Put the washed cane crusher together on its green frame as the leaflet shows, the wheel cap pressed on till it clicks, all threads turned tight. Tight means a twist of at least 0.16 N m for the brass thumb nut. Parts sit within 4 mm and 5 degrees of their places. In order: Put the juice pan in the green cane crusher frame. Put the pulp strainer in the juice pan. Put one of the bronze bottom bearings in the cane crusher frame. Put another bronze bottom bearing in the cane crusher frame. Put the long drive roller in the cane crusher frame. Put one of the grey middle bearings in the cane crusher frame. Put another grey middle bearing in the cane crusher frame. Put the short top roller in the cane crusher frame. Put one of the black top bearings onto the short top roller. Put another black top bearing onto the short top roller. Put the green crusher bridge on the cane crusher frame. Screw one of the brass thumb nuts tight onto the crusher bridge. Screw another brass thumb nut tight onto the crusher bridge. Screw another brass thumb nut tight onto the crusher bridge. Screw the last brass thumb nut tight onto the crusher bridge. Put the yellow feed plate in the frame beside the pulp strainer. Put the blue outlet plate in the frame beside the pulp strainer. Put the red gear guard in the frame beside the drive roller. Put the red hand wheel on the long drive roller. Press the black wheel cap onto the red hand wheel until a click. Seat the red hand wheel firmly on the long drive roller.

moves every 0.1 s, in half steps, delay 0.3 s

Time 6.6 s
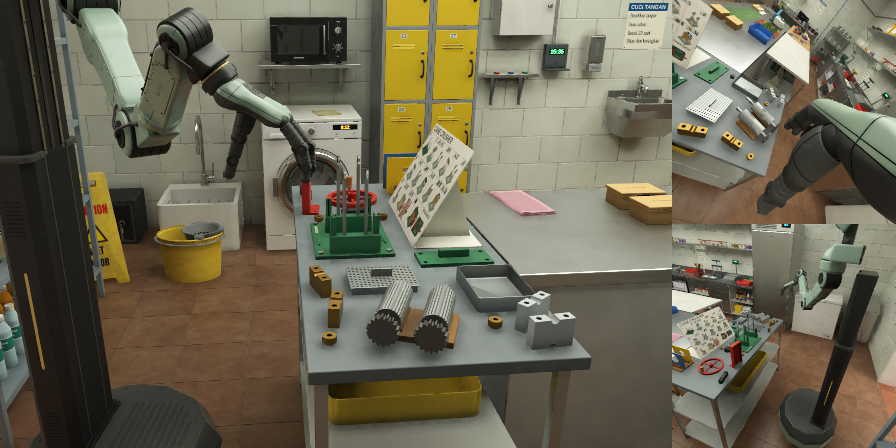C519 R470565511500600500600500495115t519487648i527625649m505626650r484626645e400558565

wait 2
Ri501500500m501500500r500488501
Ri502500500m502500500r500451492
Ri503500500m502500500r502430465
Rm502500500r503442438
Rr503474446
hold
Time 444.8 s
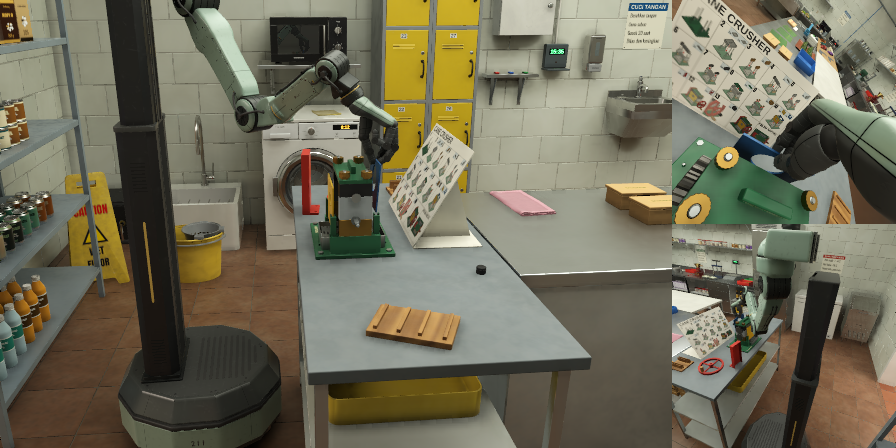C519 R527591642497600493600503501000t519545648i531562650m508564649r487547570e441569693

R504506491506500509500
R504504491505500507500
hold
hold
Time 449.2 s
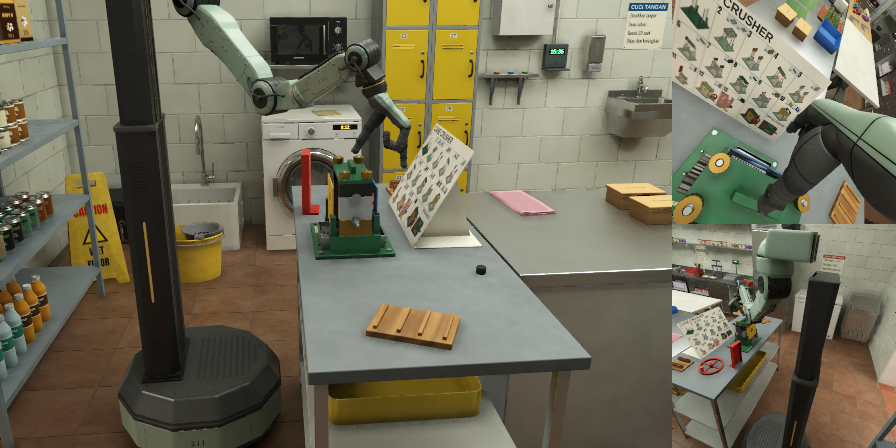C519 R529588640472596497596528502081t519487647i520621650m508553590r487548579e454556686

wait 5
R499488506t501502501i500502500
R495478515500504498500t501501501i500503499
R488480536499512496500
R480492555500520492500
R476498566501526488500
R475500568501530486500
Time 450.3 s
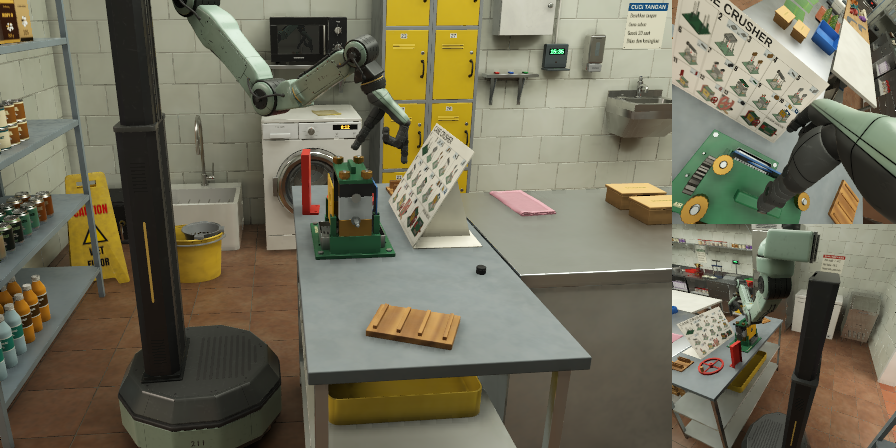C519 R528585644474596498596526497081t520488648i520624649m508553590r487548579e453559689

R476500566503532486500
R477502562503532486500
R477502559502532488500
R479502559503532486500
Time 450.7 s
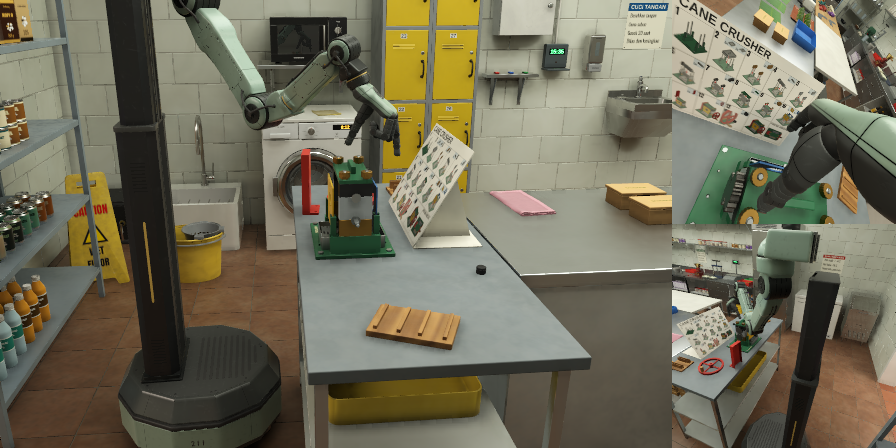C519 R524585657483599502596517479081t520488648i520624649m508553590r487548579e446568697

R480502557503532486500
R480502557503530486500
R480502555503530486500
R478502555503532486500
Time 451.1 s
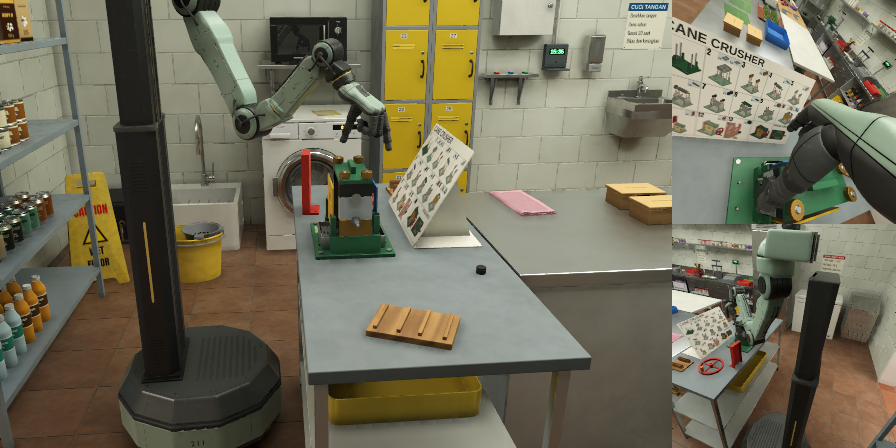C519 R520585670496600506590507456081t520488648i520624649m508553590r487548579e436578709

R477502559505532487500
R479502561505532487500
R478502563505532487500
R476504564505530487500
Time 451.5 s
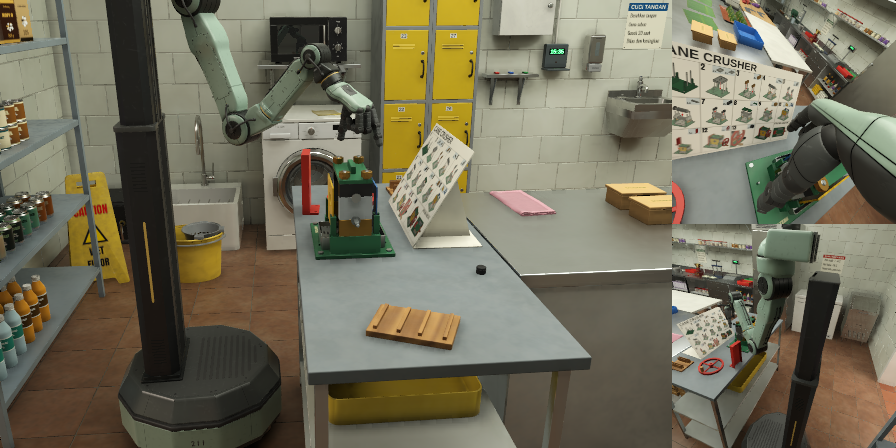C519 R516585683509599508577498436081t520488648i520624649m508553590r487548579e426584720

R479504561504526489500
R482502555504522491500
R484502548504518493500
R488502538503514495500
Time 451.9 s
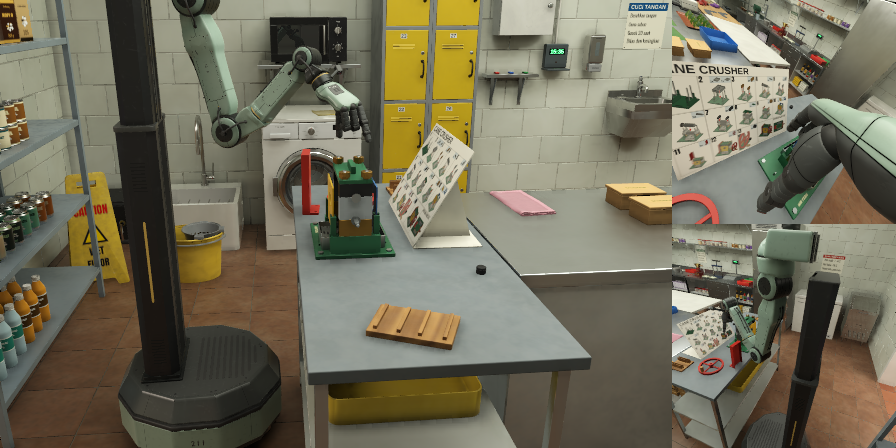C519 R511586698523597507557493418081t520488648i520624649m508553590r487548579e413589730

R490502527502508498500
R494502517500504500500
R498502508500502500500
R500502502
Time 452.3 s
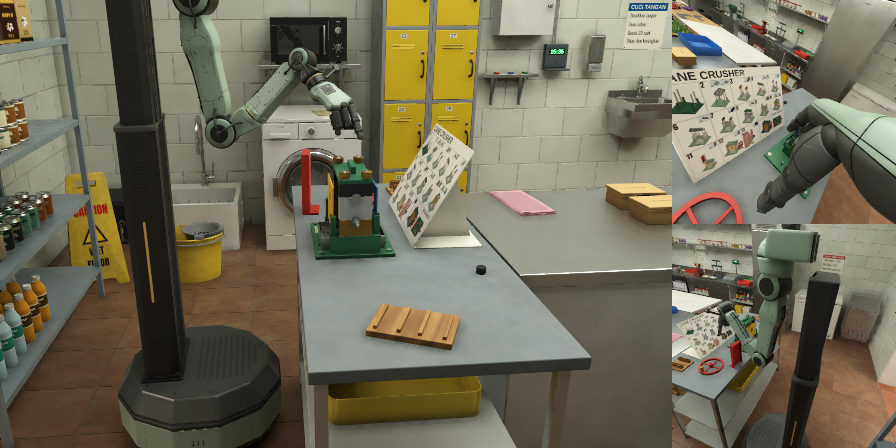C519 R508586706528596506547492412081t520488648i520624649m508553590r487548579e409590733

hold
hold
hold
B499500500
B493500500
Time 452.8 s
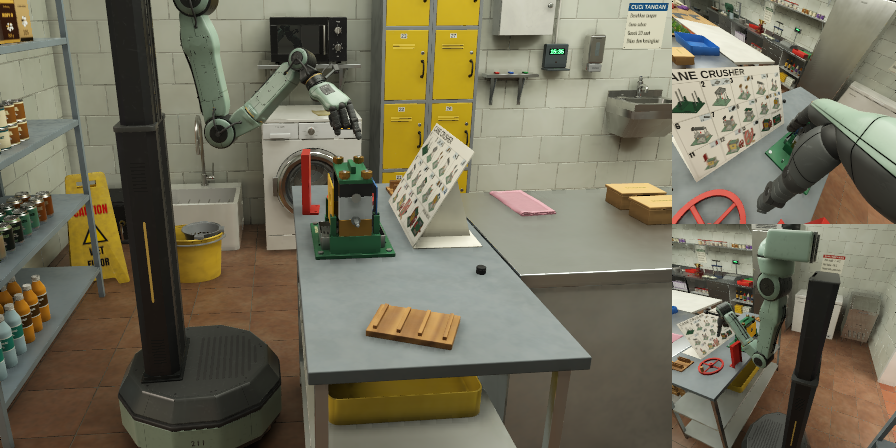C519 R508586708528596506546492412081t520488648i520624649m508553590r487548579e408590734

B480500500
B467500501
B457500501
B452500501
B450500501
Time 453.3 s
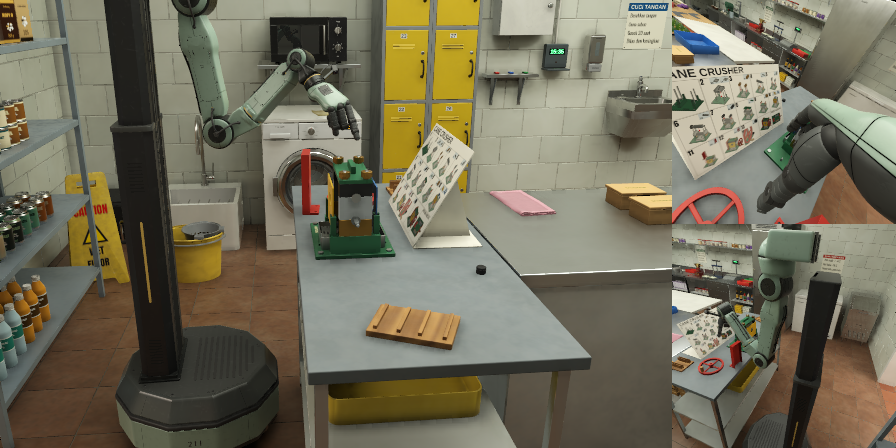C519 R505587707527596506546492412081t520488648i520624649m508553590r487548579e404590733

B454500501
B461500500
B473500500
B486500500
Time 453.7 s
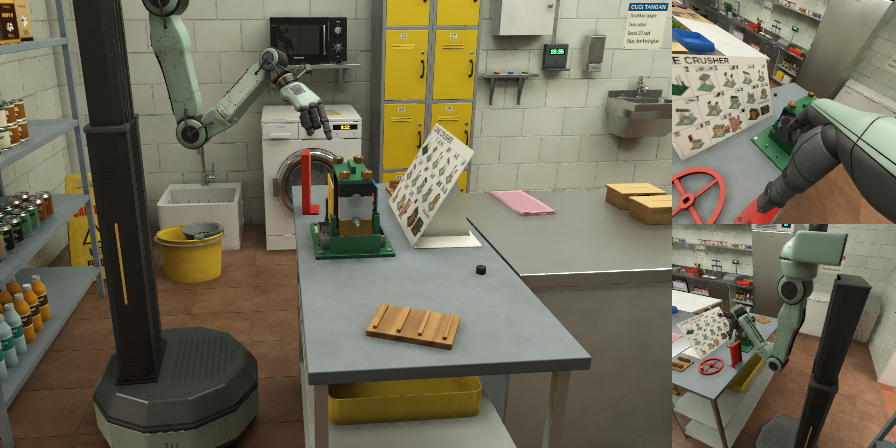C519 R481586704528596506546492412081t520488648i520624649m508553590r487548579e379590730

hold
hold
hold
hold
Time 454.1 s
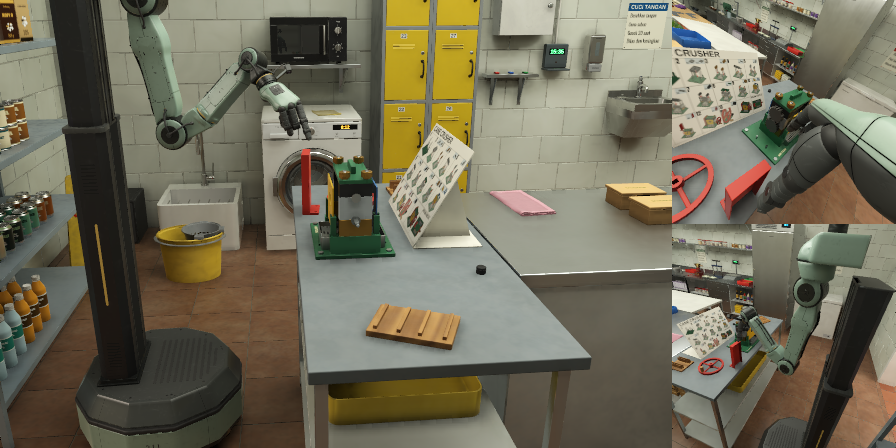C519 R471586703529596506546492412081t520488648i520624649m508553590r487548579e371590729

hold
hold
hold
hold
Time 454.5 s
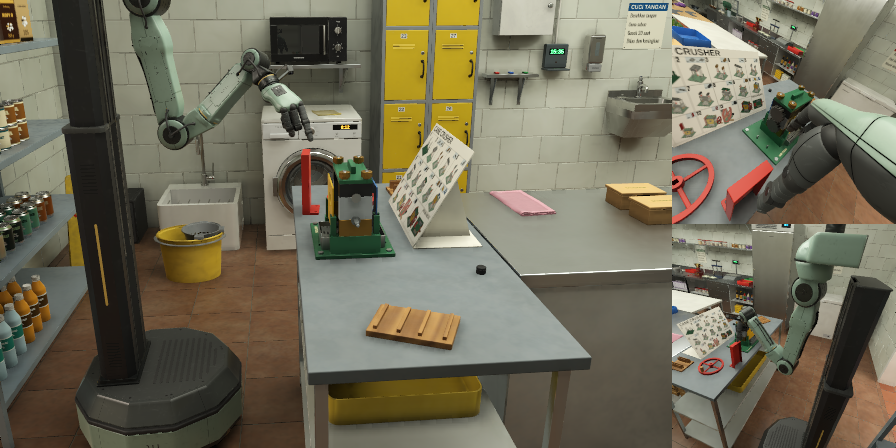C519 R472586703528596506546492412081t520488648i520624649m508553590r487548579e372590729

hold
hold
hold
hold
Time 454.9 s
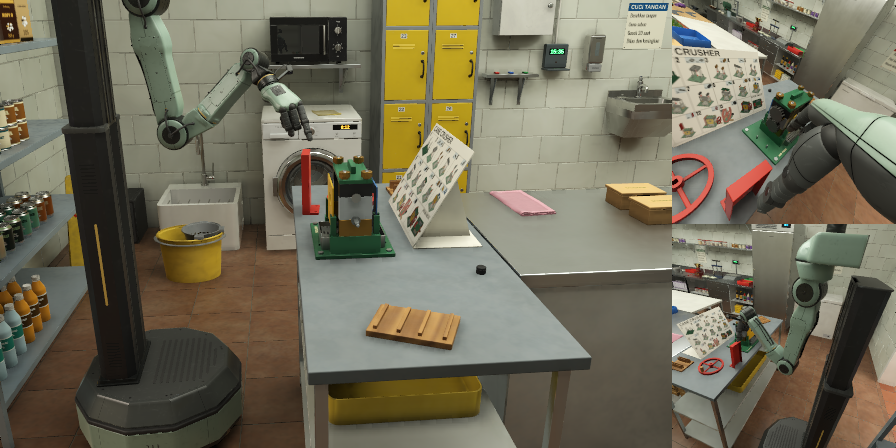C519 R472586703528596506546492412081t520488648i520624649m508553590r487548579e372590729

hold
hold
hold
hold
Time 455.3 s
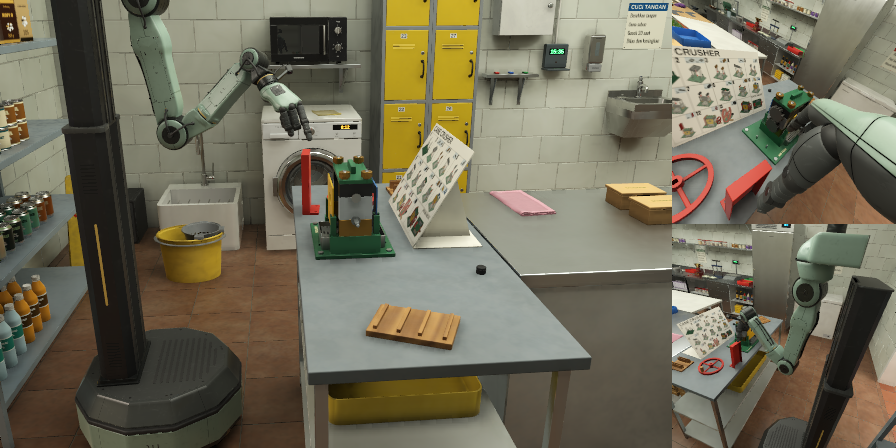C519 R472586703528596506546492412081t520488648i520624649m508553590r487548579e372590729

hold
R501502506500504498500
R501506513503510497500
R501508515504516493500
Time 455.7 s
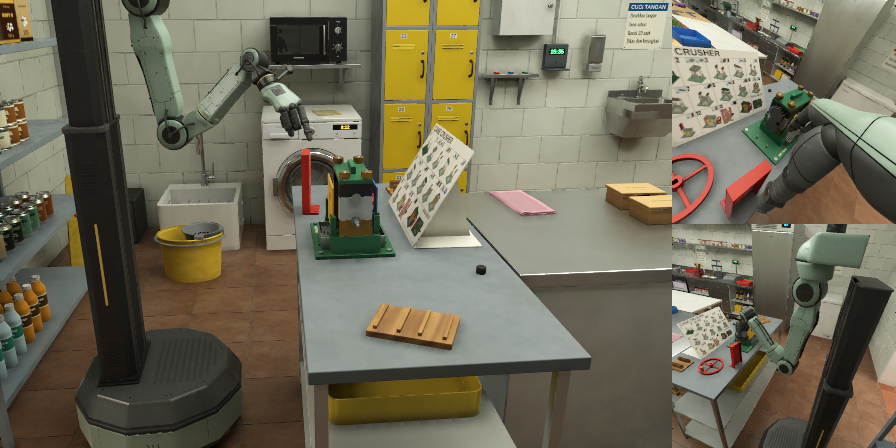C519 R472586703528596506546492412081t520488648i520624649m508553590r487548579e372590729

R501510516506522491500
R500510520506528489500
R500510520507530487500
R500510520509532488500
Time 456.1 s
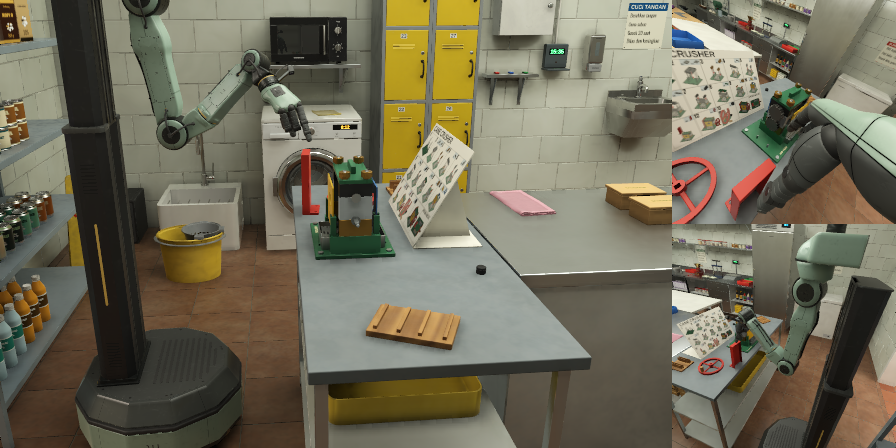C519 R472587705531595506540492409081t520488648i520624649m508553590r487548579e371590729

R499512522509532488500
R502514521508528490500
R501516516508522491500
R501520513505516495500
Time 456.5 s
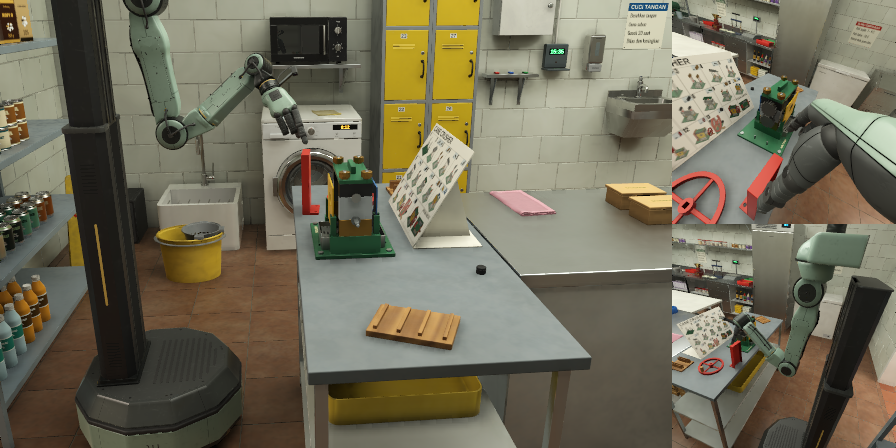C519 R472589709541591503517495402081t520488648i520624649m508553590r487548579e370590730

R500526508503508497500
R501524504
R500518500500500500500
hold
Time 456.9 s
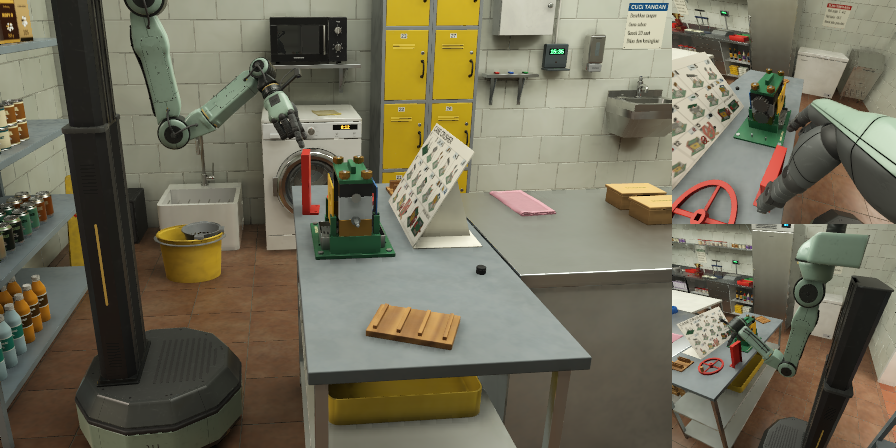C519 R473593713548588499499500400081t520488648i520624649m508553590r487548579e369590731

hold
hold
hold
R500500500
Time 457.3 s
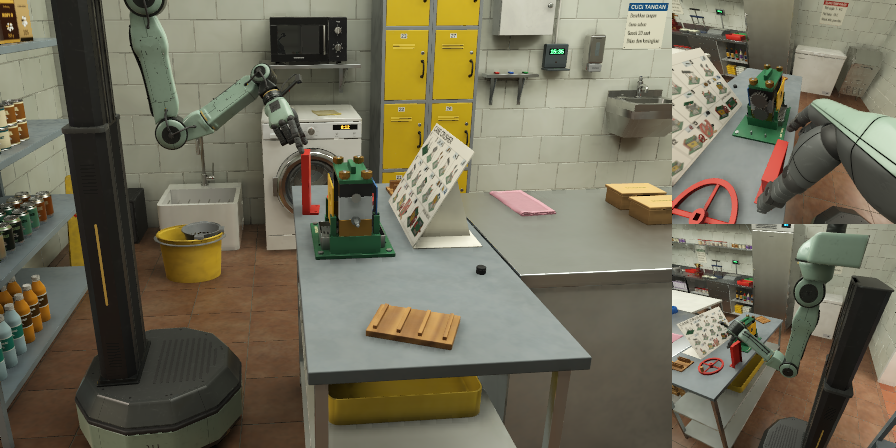C519 R473597713548588499498500400081t520488648i520624649m508553590r487548579e368590731

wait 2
R508516500t500507501i500493501
R515532497t500508501i500491501
R513540497i500492501
R504540499t499504500i500494500
R500530500t499504500i500494500
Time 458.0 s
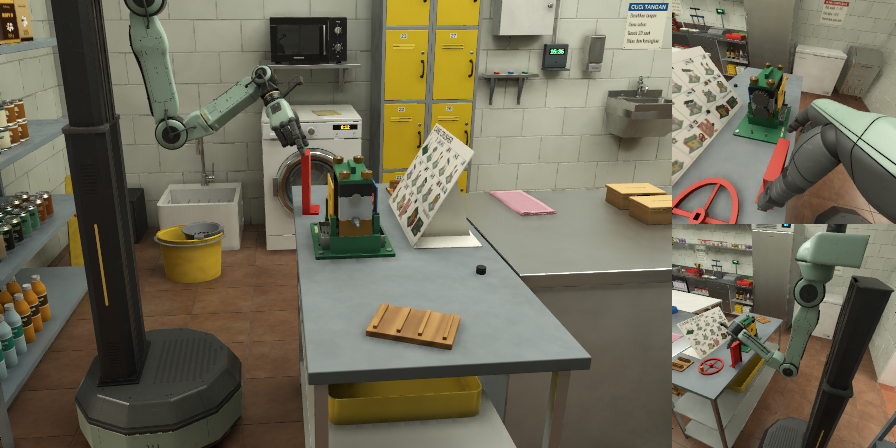C519 R475600713548588499498500400072t520494649i520617650m508553590r487548579e368590731

R500516500t500504500i500495500
R500506500t500504500i500495500
Rt500504500i500495500
Rt500504500i500495500
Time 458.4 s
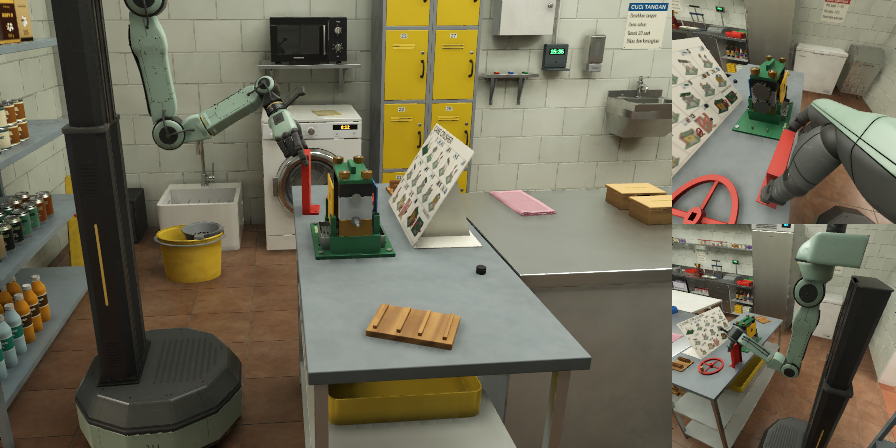C519 R475607713548588499498500400062t520500649i520609650m508553590r487548579e366590731

Rt500503500i500495500
Rt500503500i499500500
R500500502i500496500
Rt500511500i501487500m500500497r500500498
Rt501520500i502477499m500499496r500500496
Rt501523499i502475498m500500496
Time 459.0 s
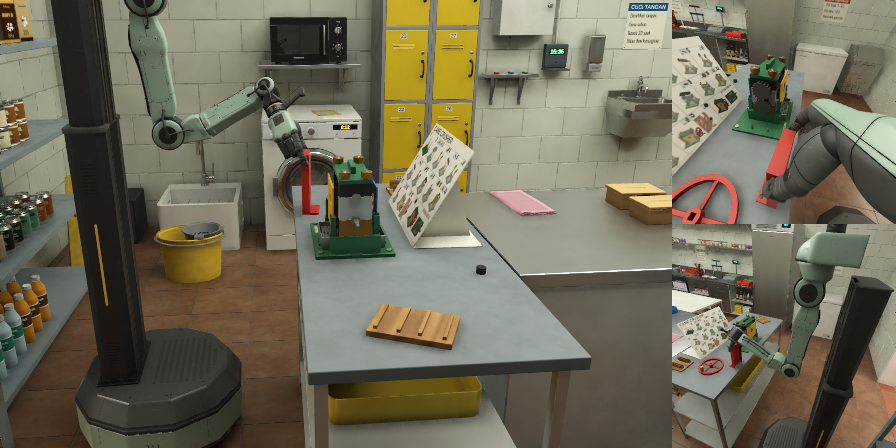C519 R475607713548588499498500400055t520505649i519605650m508553590r487548579e366590731

Rt501524499i502475498m500500496r500500497
Ri502475498m500500496r500500497
Rm500500496r500500497
R500496500m500500496r500501497
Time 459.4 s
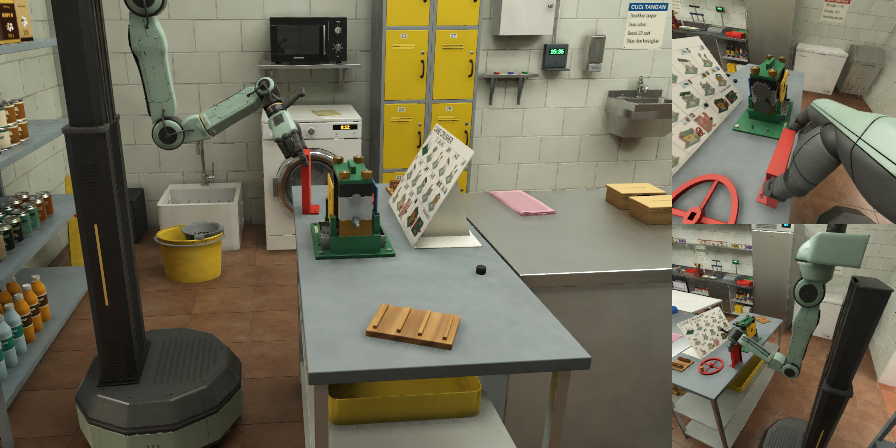C519 R475607713548588499498500400053t520506649i519603650m508552585r487549576e366590731

R500484500m500500496r500501497
R500470498500498500500
R501464494500492500500m500501497r500501497
R502466490500484500500
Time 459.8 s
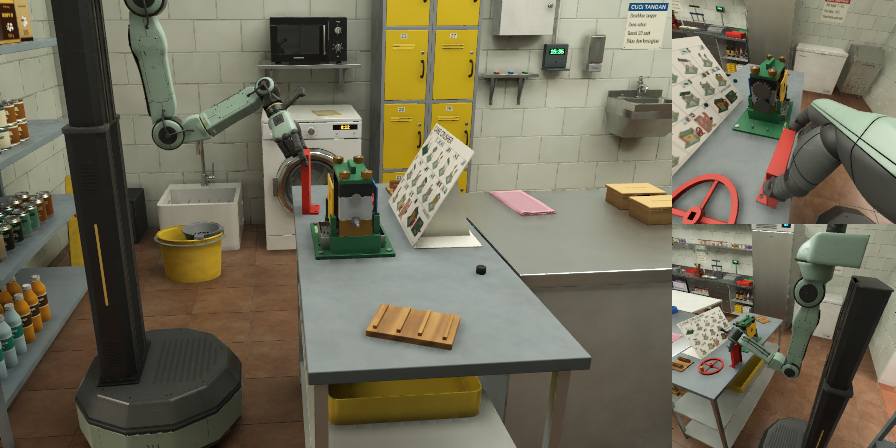C519 R475607713548588499498500400053t519506649i519603650m508553580r487549572e366590731

R505478485500474500500
R509488479500466500500m500501499r500502499
R509494477500464498500
R507496479500464498500
